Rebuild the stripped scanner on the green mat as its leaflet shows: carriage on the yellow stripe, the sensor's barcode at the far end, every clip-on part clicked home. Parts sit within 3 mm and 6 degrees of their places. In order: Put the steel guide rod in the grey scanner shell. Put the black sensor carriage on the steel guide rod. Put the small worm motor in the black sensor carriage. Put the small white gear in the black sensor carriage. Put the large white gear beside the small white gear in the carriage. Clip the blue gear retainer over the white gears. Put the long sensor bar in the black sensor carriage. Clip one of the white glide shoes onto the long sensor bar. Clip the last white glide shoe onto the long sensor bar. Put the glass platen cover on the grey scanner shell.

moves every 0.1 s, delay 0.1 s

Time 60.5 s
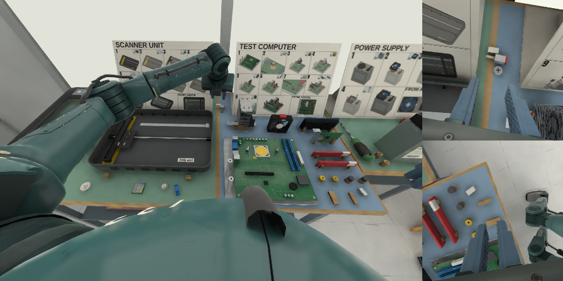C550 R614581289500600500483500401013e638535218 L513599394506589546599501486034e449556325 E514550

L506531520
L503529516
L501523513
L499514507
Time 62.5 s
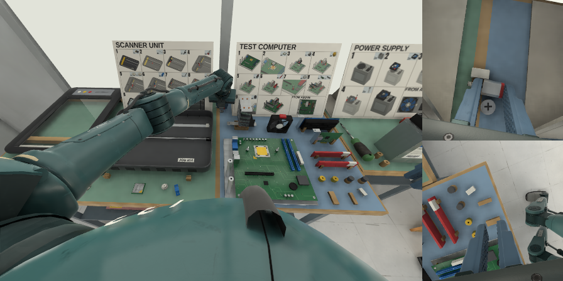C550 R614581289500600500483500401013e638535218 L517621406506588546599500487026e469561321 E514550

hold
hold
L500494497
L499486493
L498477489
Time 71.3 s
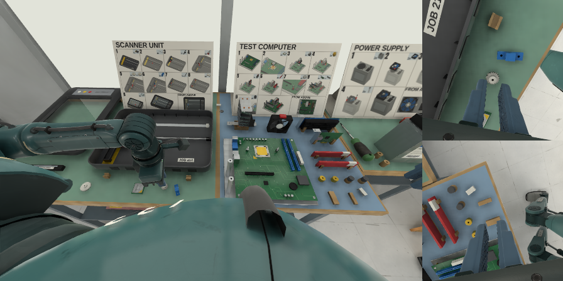C550 R614581289500600500483500401013e638535218 L466615304500600499515500401017e391560296 E514550

L500521499
L501517500
L501510500
L500505500
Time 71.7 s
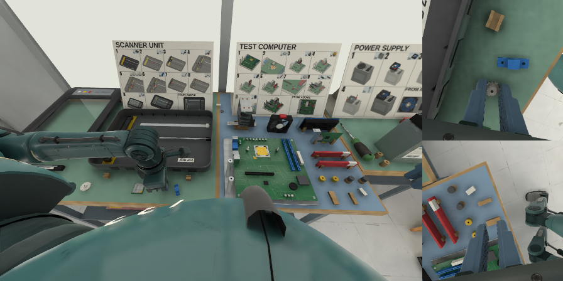C550 R614581289500600500483500401013e638535218 L466622304500600500515500401017e391563295 E514550

hold
hold
L500500500500500500483
hold
hold
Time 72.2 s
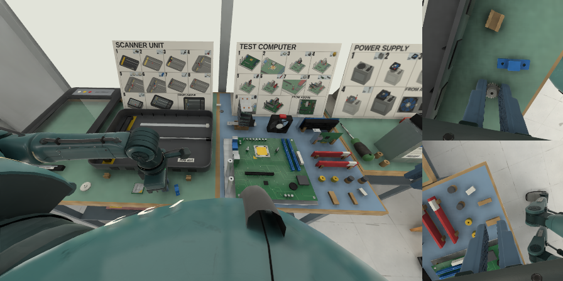C550 R614581289500600500483500401013e638535218 L466623304500600500515500401014e391564294 E514550

hold
hold
hold
L500490500
L499479501
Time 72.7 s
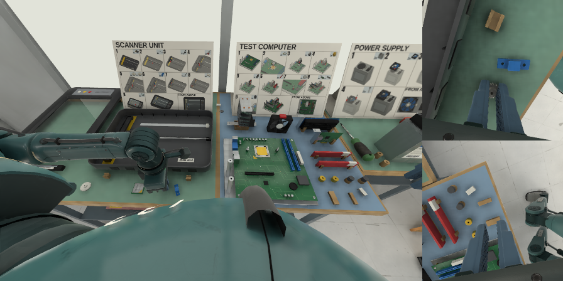C550 R614581289500600500483500401013e638535218 L466623304500600500515500401010e391564294 E514550

L496466504
L491460510500499500500
L480471522500496500500
L470487533500495500500
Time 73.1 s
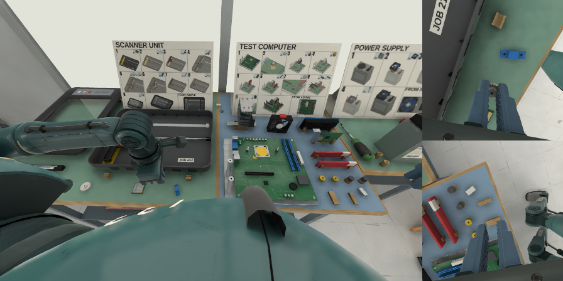C550 R614581289500600500483500401013e638535218 L464611306500600501516501401010e389558295 E514550

L464497539500494500500
L463499540500494500500
L462500540500494500500
L463501540500494500500
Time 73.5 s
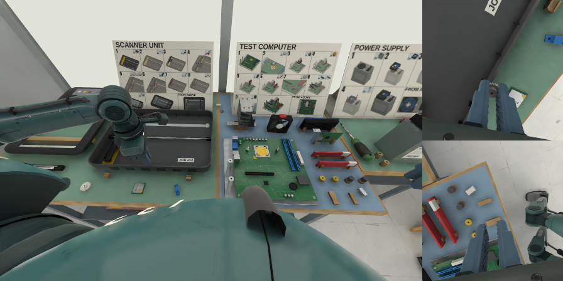C550 R614581289500600500483500401013e638535218 L450607321500600500524500403010e382550288 E514550

L463501539501494500500
L463500540501494500500
L463500540501494500500
L464502539500494500500
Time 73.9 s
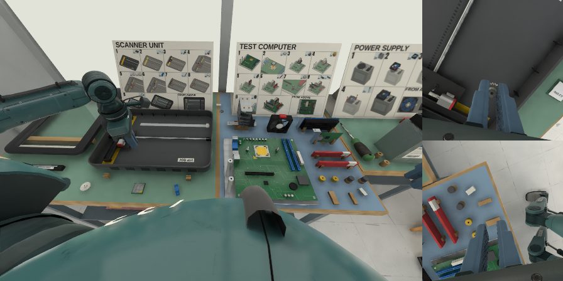C550 R614581289500600500483500401013e638535218 L435607337501600500532500405010e380547285 E514550

L469509534500495501500
L476516527501496501500
L486518516
L495515506
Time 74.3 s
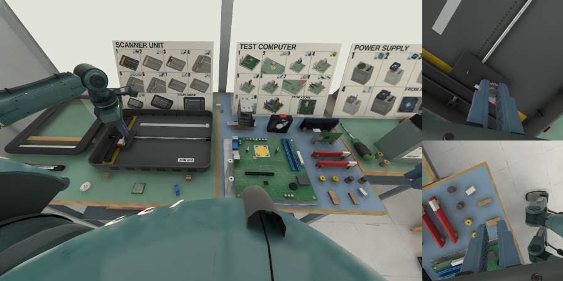C550 R614581289500600500483500401013e638535218 L421612352500600500539500408010e382550287 E514550

L499508501
L500503499
hold
hold
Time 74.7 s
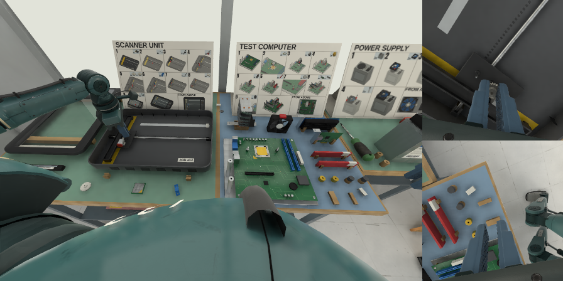C550 R614581289500600500483500401013e638535218 L420615353500600500539500408010e382551288 E514550

L500502501
L500504501500499500500
L501505501
L501504500e500497501
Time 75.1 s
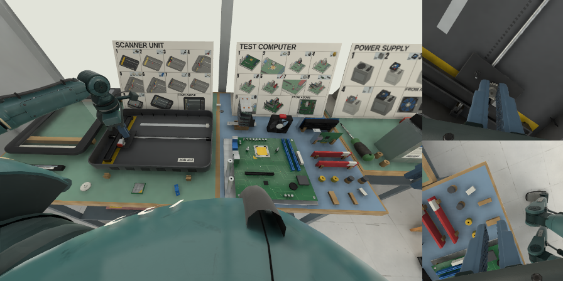C550 R614581289500600500483500401013e638535218 L420616353500600500540500408010e383551288 E514550

hold
hold
hold
L500503500
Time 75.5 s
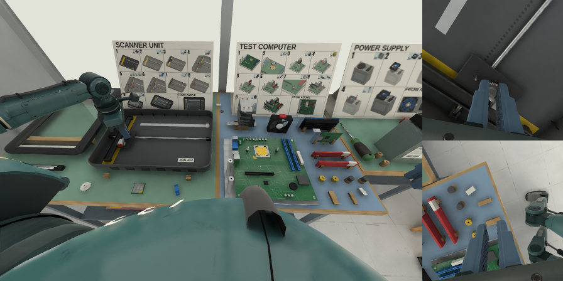C550 R614581289500600500483500401013e638535218 L420617353500600500540500408010e383550288 E514550

L500506500
L500507500
L500506500
L500504500
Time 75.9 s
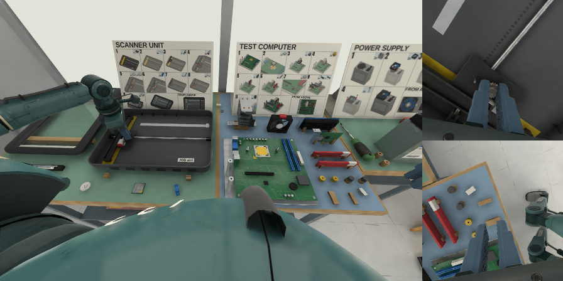C550 R614581289500600500483500401013e638535218 L420619353500600500540500408010e383551288 E514550

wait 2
L500500500
L500500501500500500515
L500500501500500500505
hold
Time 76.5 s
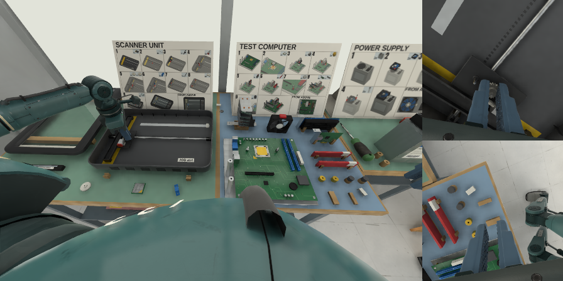C550 R614581289500600500483500401013e638535218 L420619353500600500540500408012e383551288 E514550

hold
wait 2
L500490500
L499479498
L495472488500498500500
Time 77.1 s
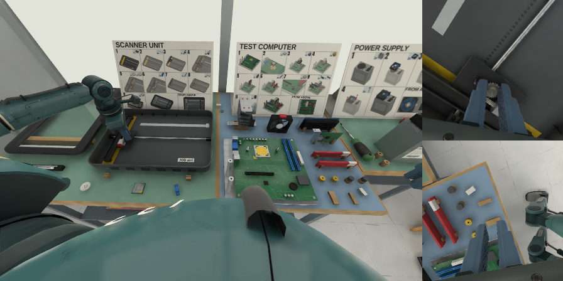C550 R614581289500600500483500401013e638535218 L420618353500600500540500408015e383551288 E514550

L490473475500496500500
L485482462500494500500
L481493454499493500505
L479499450499493500500
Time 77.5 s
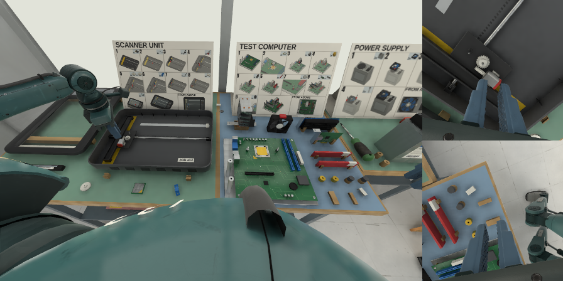C550 R614581289500600500483500401013e638535218 L416608344500600501545501410015e377543279 E514550

L480500450500493500500
L480500449500492500500
L481501450499492500500e498466455
L481503451499492500500e502469457
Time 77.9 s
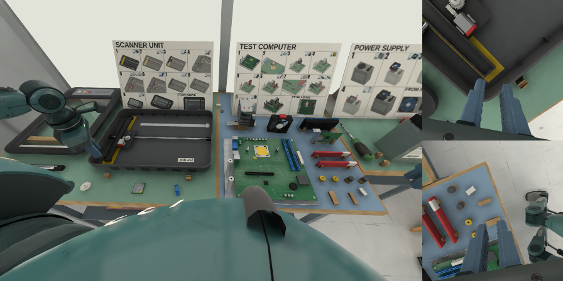C550 R614581289500600500483500401013e638535218 L407607320500600501555501417020e373525255 E514550

L483507456499493500500e504475463
L487512469500495500500e504483477
L493515484
L497510494
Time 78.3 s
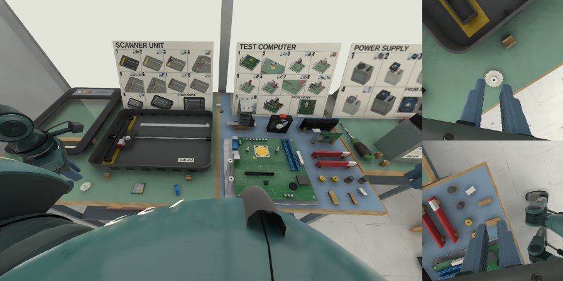C550 R614581289500600500483500401013e638535219 L401610305500600501562501422020e374518246 E514550

L499504498
hold
hold
L499508500
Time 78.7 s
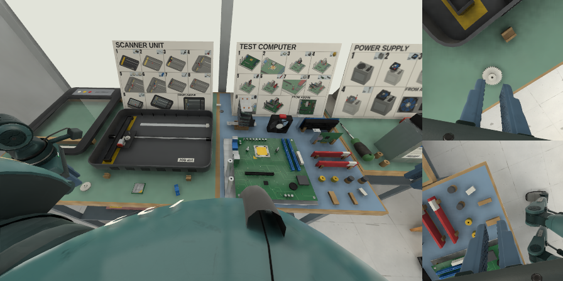C550 R614581289500600500483500401013e638535218 L400613303500600500562500422020e374517245 E514550

L499516500
L499521500
L500521500
L500517500
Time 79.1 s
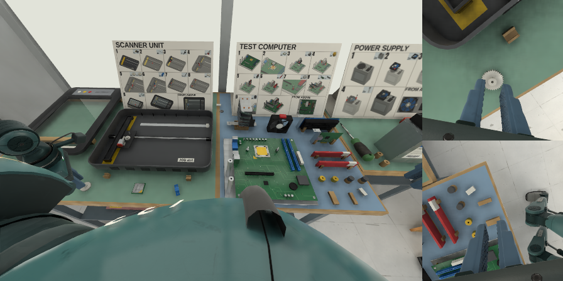C550 R614581289500600500483500401013e638535218 L400618303500600500562500422020e373519248 E514550

L500511500
L500505500
hold
hold
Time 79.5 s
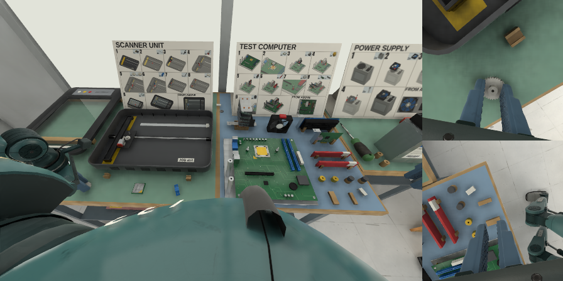C550 R614581289500600500483500401013e638535218 L400624303500600500562500422020e373521251 E514550

L500501500499500500480
hold
L499501500500500500500
hold
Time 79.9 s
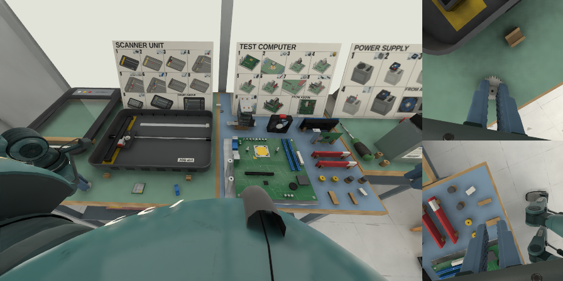C550 R614581289500600500483500401013e638535218 L400623303500600500562500422011e373521251 E514550

hold
hold
L500490500
L500478501
L502465507500499500500
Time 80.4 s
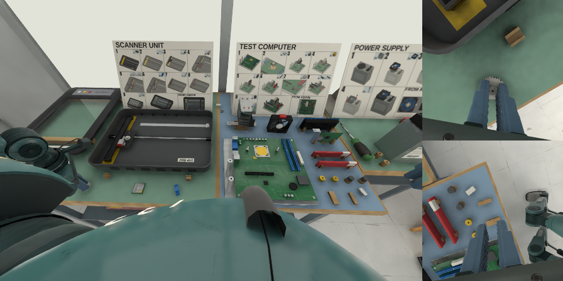C550 R614581289500600500483500401013e638535218 L400622303500600500562500422011e373520250 E514550

L506460515500498500500
L511471531500495500500
L516488545500492499500
L519498553500490499500
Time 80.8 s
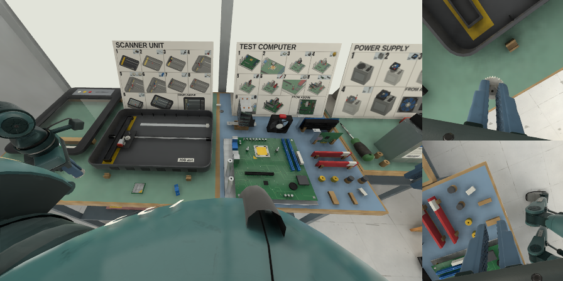C550 R614581289500600500483500401013e638535219 L403608313500600500566500425011e373523254 E514550

L519500554500490500500
L518500553500490500500
L518500553500490500500
L519501554500491500500
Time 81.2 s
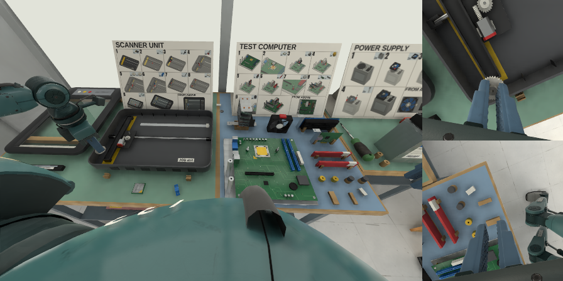C550 R614581289500600500483500401013e638535218 L410607332500600500575499434011e374535268 E514550

L519502552501491501500e521529545
L516508546501492501500e523524540
L512514537501493501500
L507518522
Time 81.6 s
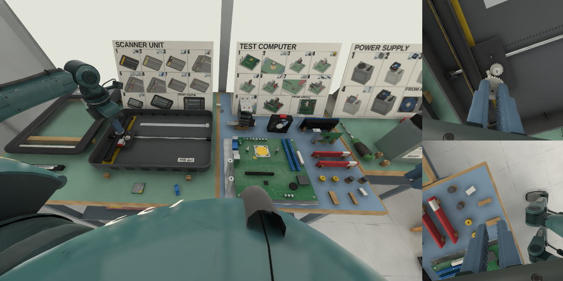C550 R614581289500600500483500401013e638535218 L417608354500600500583500445011e382548287 E514550

L503515509501499500500
L500509501
hold
hold
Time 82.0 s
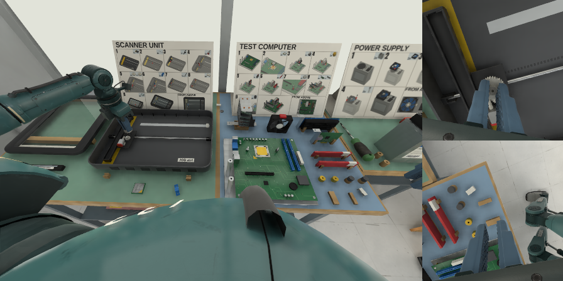C550 R614581289500600500483500401013e638535218 L420615360500600500585500448011e386553292 E514550

hold
L500502500
L500504500
L500505500
L500504500
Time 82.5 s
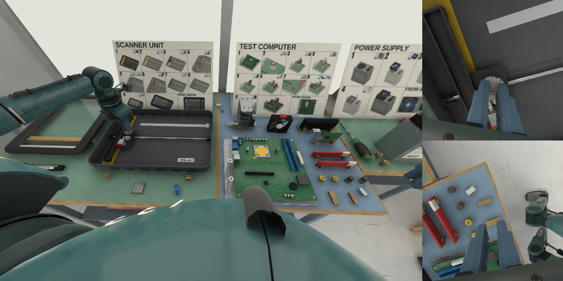C550 R614581289500600500483500401013e638535218 L419616359500600500585500448011e386553292 E514550

hold
L500501500
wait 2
L500502500
L500505500
